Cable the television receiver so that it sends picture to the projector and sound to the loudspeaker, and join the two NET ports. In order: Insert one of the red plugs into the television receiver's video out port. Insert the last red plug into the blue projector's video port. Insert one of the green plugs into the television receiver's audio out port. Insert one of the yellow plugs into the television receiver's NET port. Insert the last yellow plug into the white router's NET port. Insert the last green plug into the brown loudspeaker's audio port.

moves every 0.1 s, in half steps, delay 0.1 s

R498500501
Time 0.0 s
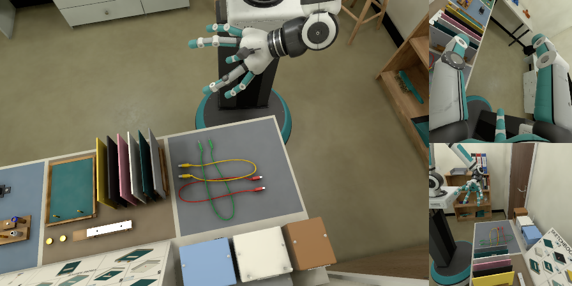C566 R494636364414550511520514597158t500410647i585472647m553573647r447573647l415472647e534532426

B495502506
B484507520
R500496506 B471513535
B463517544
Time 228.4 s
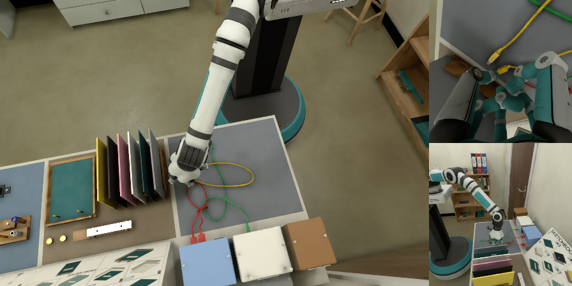C566 R462720319474596508488505401021t500482646i526492608m511515647r489515647l520506593e518604390

R501498502
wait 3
Rt500498500m497496500r502497500
hold
hold
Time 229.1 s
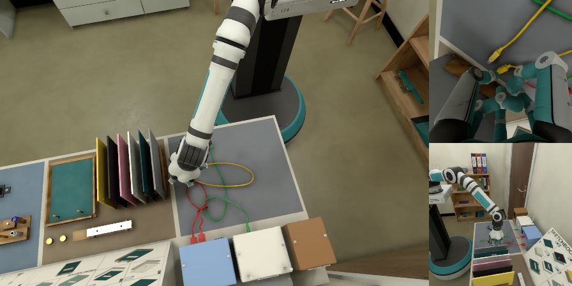C566 R462720319474596508488505401019t500481646i526492608m510514647r490514647l520506593e518604390

hold
hold
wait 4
R501520504498498501500
R500542506495498503500
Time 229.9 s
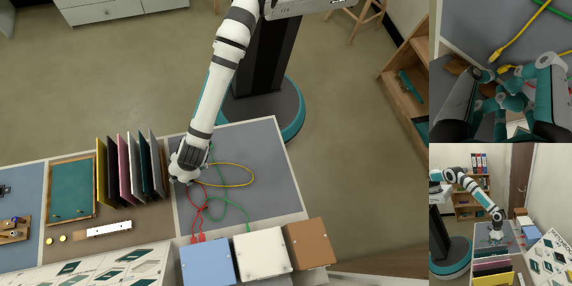C566 R462721319473596508488505401016t500480646i526492608m508511647r491512647l520506593e518605390

R501546504
R499534502
R501518502
hold
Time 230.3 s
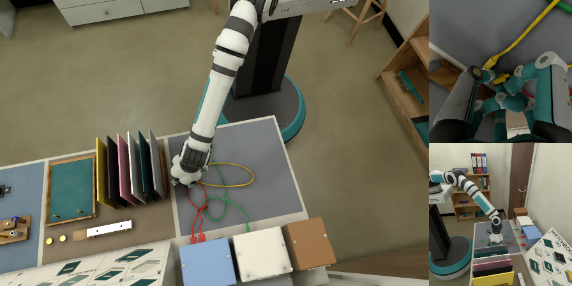C566 R462730320473596506489503401015t500480646i526492608m507510646r491512647l520506593e518610389

R501500502m503503501
Rm504504502
Rm506506503
Rm507507504
R501500502m508507505
hold
Rm507506504
Rm507505504
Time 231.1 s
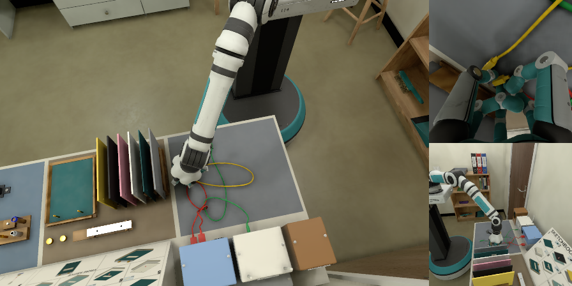C566 R462730320472596506489503401016t500480646i526492608m508511646r491512647l520506593e518610389

hold
Rt500507501m505503503r504495499
Rt500509500m497495499r504494498
Rt500511498r505494497
R501502502t500514495r506493496
Rt500515494r506493496
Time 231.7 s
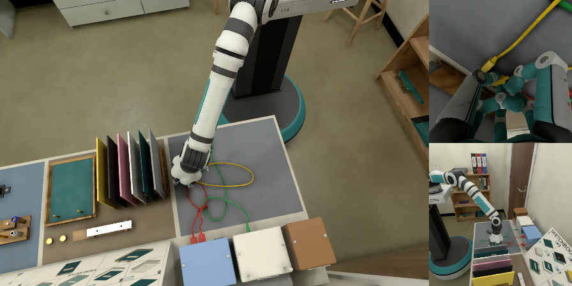C566 R462730320472596506489503401008t500486648i526492608m506509646r493509646l520506593e518610389

Rt500515494
Rt500517492r506492495
Rt500516492
Rm498495498r505491495
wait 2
R500486500
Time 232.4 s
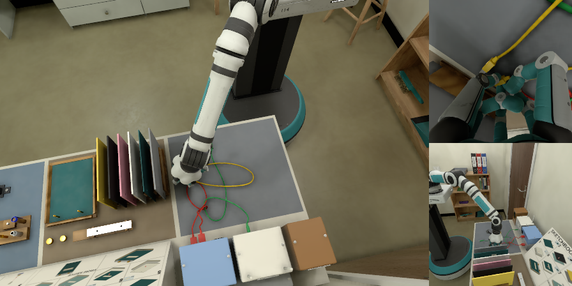C566 R462730320472596506489503401008t500488649i526492608m507510647r494510647l520506593e518610389

R499466502
R499456502
R501458502
R501474502
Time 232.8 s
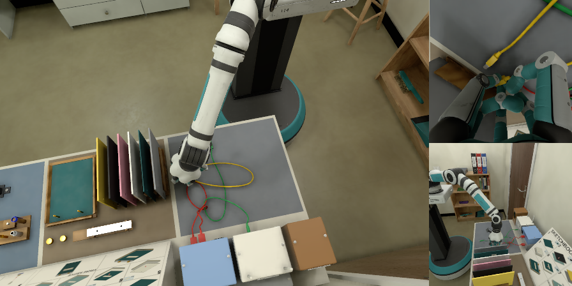C566 R462724320472596506489503401009t500489648i526492608m507511648r494511648l520506593e518604390

hold
hold
hold
hold
R511494497503494505500
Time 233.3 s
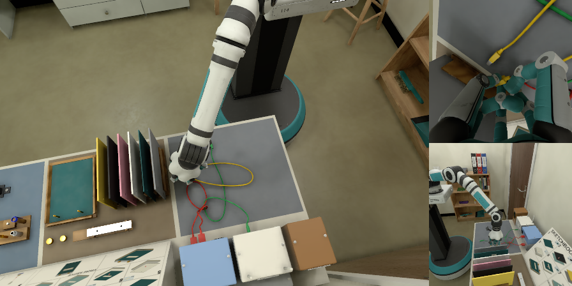C566 R462722320473596506489503401009t500489648i526492608m507511648r494511648l520506593e518603390

R521494491508486510500
R529492485512480516500
R533492484516476519500
R538492483517474521500
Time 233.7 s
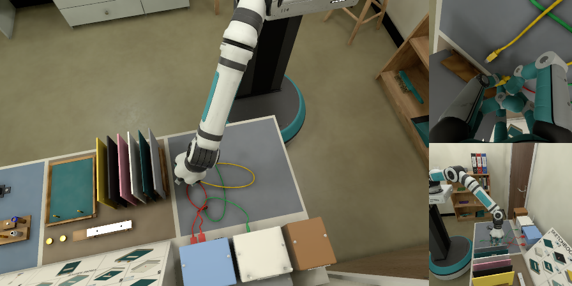C566 R465721318465593508498508400009t500489648i526492608m507511648r494511648l520506593e522603388

R538492483517474521500
R536492483517474521500
R535494485515474521500
R537494485516474519500
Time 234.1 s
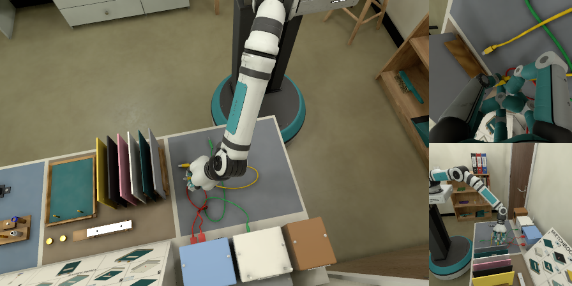C566 R473719314449585511515522404009t500489648i526492608m507511648r494511648l520506593e531605384

R537492485517474519500
R535492485517476521500
R536494483517474521500
R535494485517474521500
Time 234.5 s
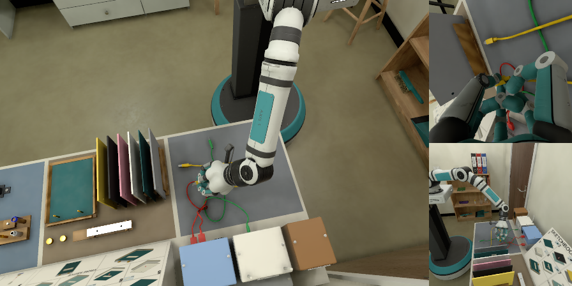C566 R480718310434575510529537412009t500489648i526492608m507511648r494511648l520506593e539607382

R535494485515474521500
R535494485515474521500
R535494485517474521500
R535494485517474521500
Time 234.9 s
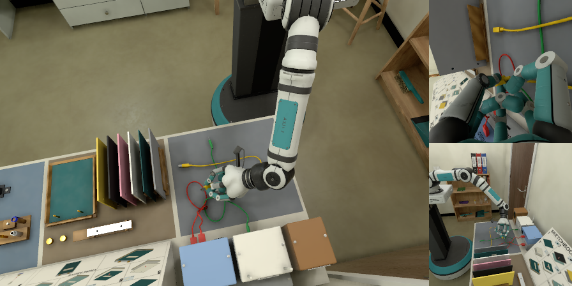C566 R489716305421561503539555426009t500489648i526492608m507512648r494511648l520506593e549611379

R535494485517474521500
R533494484516474519500
R533494486516476519500
R535494487517474521500
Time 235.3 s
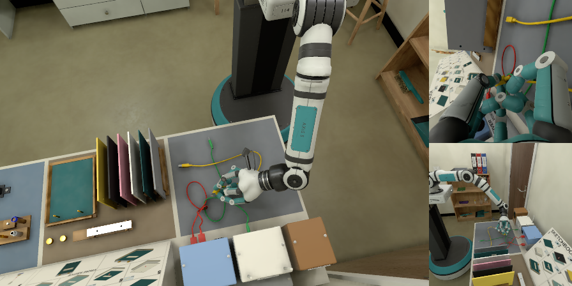C566 R496715301413548493543570443009t500489648i526492608m507512648r494511648l520506593e555614378

R535496487517474521500
R533494484515474521500
R533494484515474521500
R533496486517474521500
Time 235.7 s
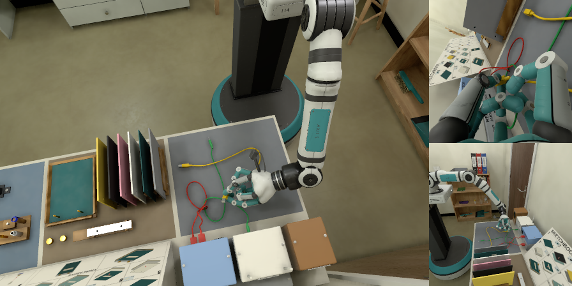C566 R504714297408535480540583461009t500489648i526492608m507512648r494511648l520506593e561616378

R533496486517474519500
R531494486516474519500
R531494486515474521500
R533496486517474521500
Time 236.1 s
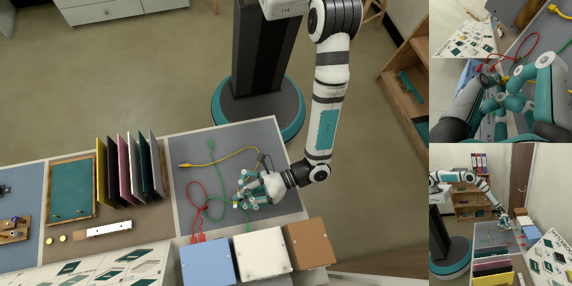C566 R511713293409524466532592480009t500489648i526492608m507512648r494511648l520506593e565618378

R533494484517474521500
R531494486515474521500
R531494484516474519500
R529494477514476516500
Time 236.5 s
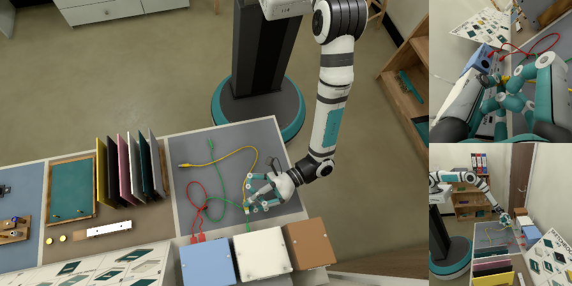C566 R519712289414515451519598497009t500489648i526492608m507512648r494511648l520506593e567618378

R526496468513480514500
R518498464508488508500
R510498465
R504496478
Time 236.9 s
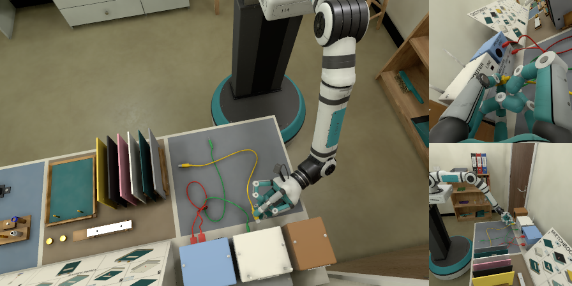C566 R524711282420512442510599507009t500489648i526492608m507512648r494511648l520506593e568621378

R500498494
hold
hold
hold
hold
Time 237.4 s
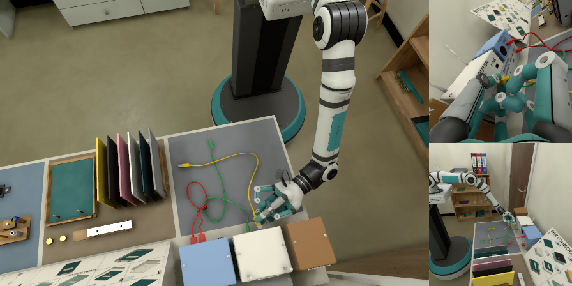C566 R525711279420512442510599507009t500489648i526492608m507512648r494511648l520506593e568623378

R498498501
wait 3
R499498498503504503500
R498498493507506504500
R497498495
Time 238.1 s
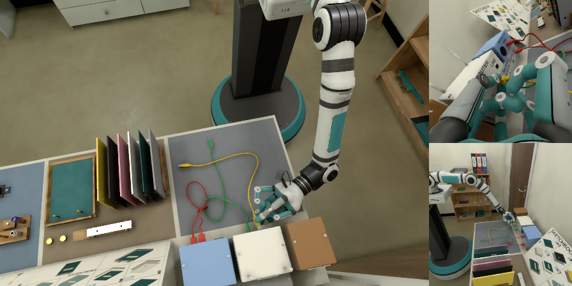C566 R524711279418512443509599508009t500489648i526492608m507512648r494511648l520506593e568624378

R499496498
R499496498
R501496498
hold
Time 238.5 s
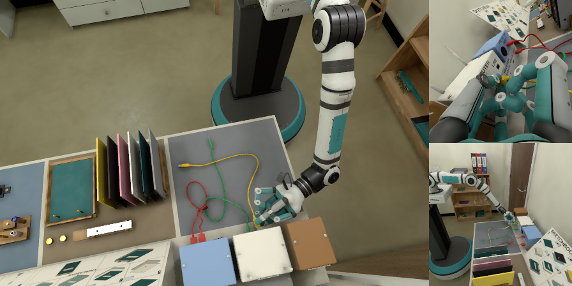C566 R524711278418513444509599510009t500490648i526492608m507512648r494511648l520506593e568625378

R502498499
R502500501
R500500500
R498500499
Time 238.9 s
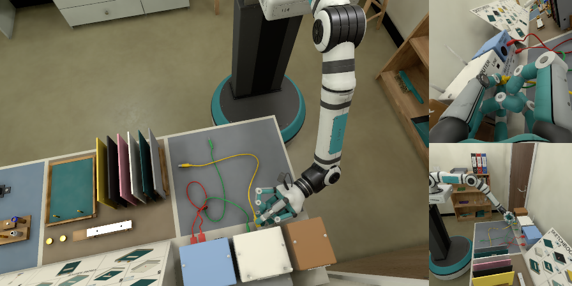C566 R525711278418513444509599510009t500490648i526492608m507512648r494511648l520506593e569625378

R496500499
R496498499502500494500
R498494499501500490500
R498494499501500498500
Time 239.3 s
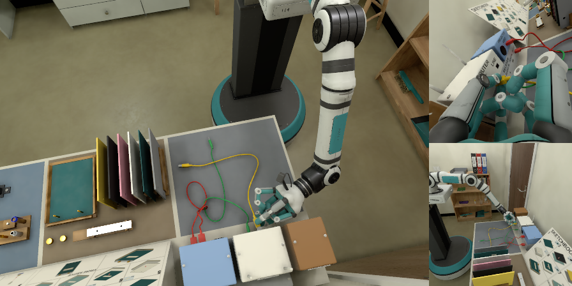C566 R525711278418516444512599510009t500490648i526492608m507512648r494511648l520506593e568623378

R498498499500500508500
R500500500497500512500
R502502501497498510500
R500500500499498502500
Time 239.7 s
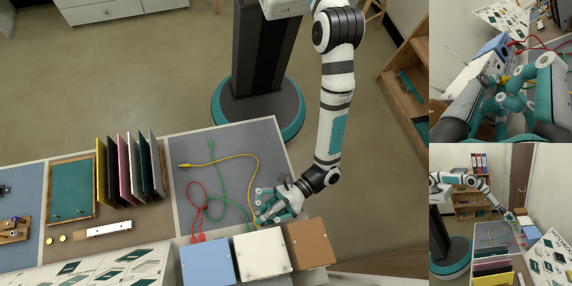C566 R525711277418510444506599509009t500490648i526492608m507512648r494511648l520506593e569627378

R498498499502500494500
R498498499502500492500
hold
R498498499
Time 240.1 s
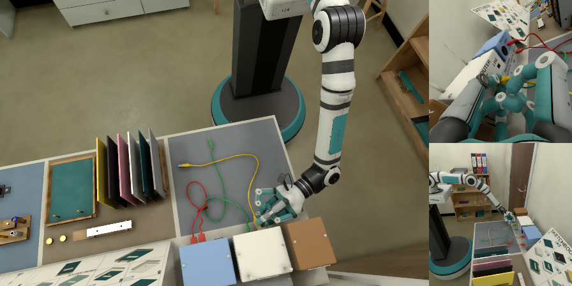C566 R525711277418513444509599510009t500490648i526492608m507512648r494511648l520506593e569625378

hold
hold
R498496499500500492500
R499496498502500484500
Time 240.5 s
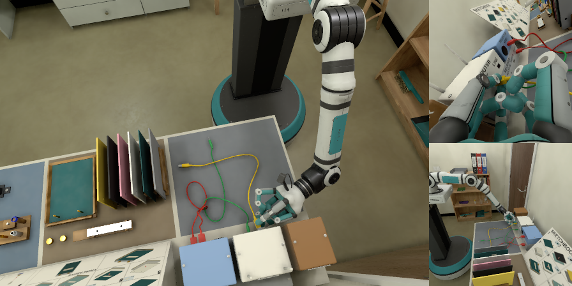C566 R525711277418515444511599510009t500490648i526492608m507512648r494511648l520506593e568624378

R499496498
R499498498
R499500496498500506500
R499500496498500516500
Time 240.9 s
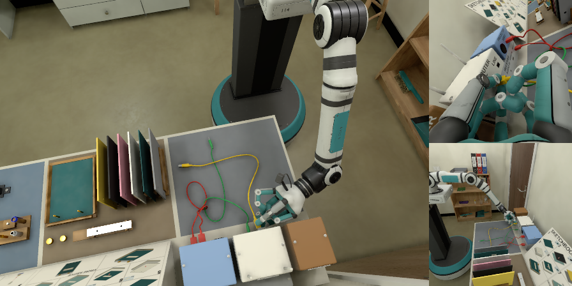C566 R525711277419517444514599510009t500490648i526492608m508513649r494512648l520506593e568623378

R501502496497500520500
R501502496497500518500
hold
R499500496
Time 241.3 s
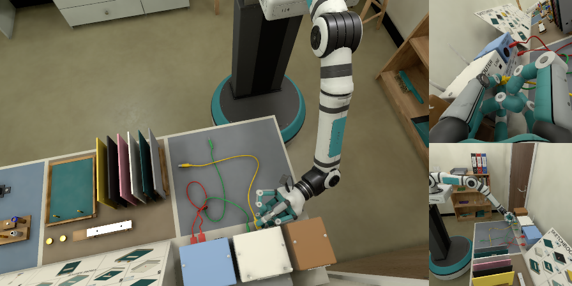C566 R525711276417507445502600509009t500490648i526492608m507513648r494512648l520506593e569630379

R499498496500498494500
R499496498502498486500
R497494497503500480500
R497494497503500480500
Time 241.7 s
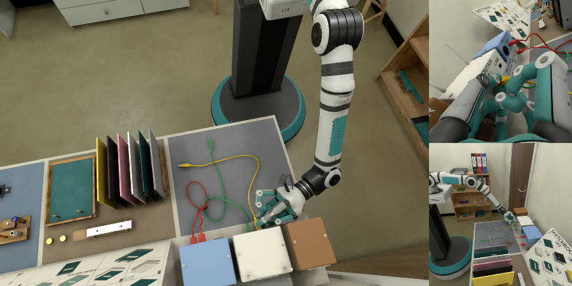C566 R525711276418515445511599510009t500490648i526492608m507513648r494512648l520506593e569625378

hold
R499498498501498496500
hold
R497498497501500498500
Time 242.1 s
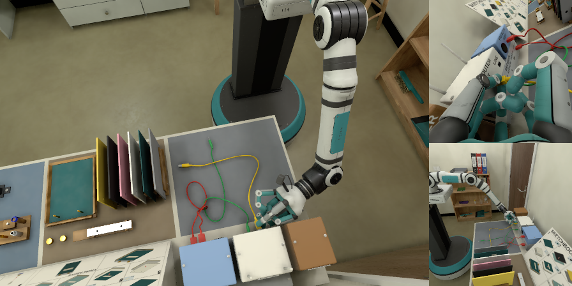C566 R525711276419519444516598511009t500491648i526492608m508513649r494512648l520506593e568622378

hold
hold
R498498501
R497498503500500500500
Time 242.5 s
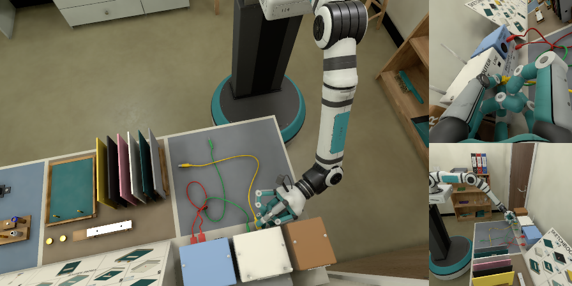C566 R525711276419520445516598511009t500491648i526492608m508513649r494512648l520506593e568622378

hold
hold
Rt500492500m502503500r497505500
Rm503504500
Rt500492500m504505500r497505500
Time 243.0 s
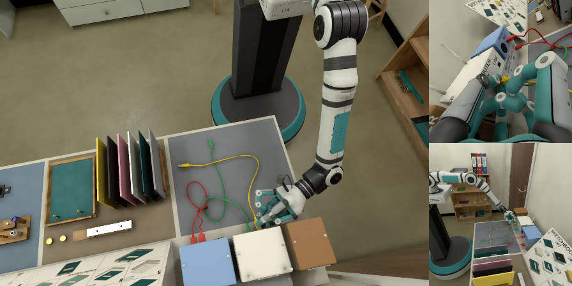C566 R525711276419519445516598511013t500488647i526492608m508514648r493514648l520506593e568622378

R499498502t500491499m503503500r497504500
Rt500491499m502500499r497501499
Rt500491499r498499499
Rt500493500
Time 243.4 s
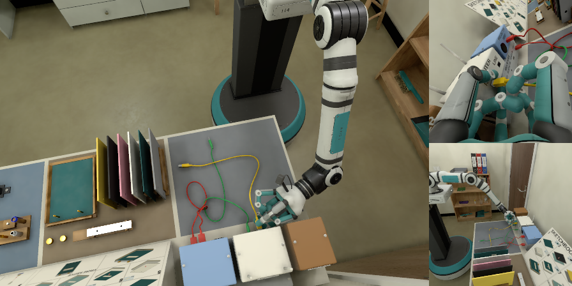C566 R525711276419520445516598511027t500477647i526492608m511517648r489517648l520506593e568622378

Rm500500499
Rr499500499
hold
Rm501500500
hold
R501496504
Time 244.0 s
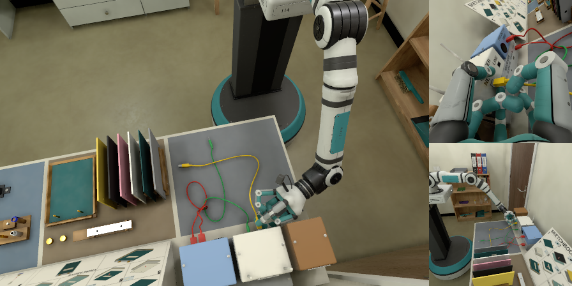C566 R525711276419520445516598511030t500471647i526492608m511516647r488517646l520506593e568622378

R519492515
R534488526499500498500
R525488521500500485500
R508488510504502472500
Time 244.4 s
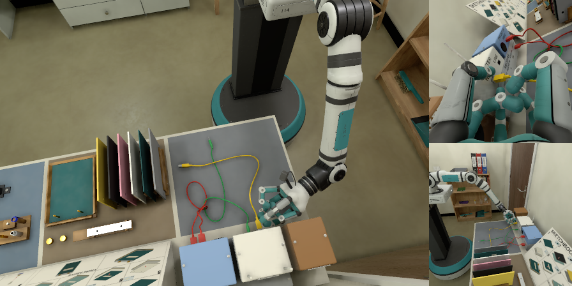C566 R530709280420521444518598511030t500471647i526492608m512516647r488517646l520506593e571616379

R497488503505502466500
R493488502503500466500
R493488502503500466500
R495488503506500464500
